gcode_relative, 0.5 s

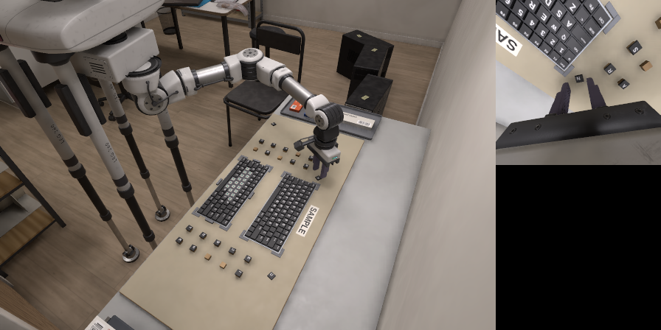R 808 93 51, 0 -1 -100, -77 63 -1, 32. Base. Camera 921 -640 807, -33 62 -71, 91 42 -5

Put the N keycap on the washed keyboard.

G91 G1 X0.0 Y2.0 Z-24.8 A0.0 B0.0 C0.0 S22.0
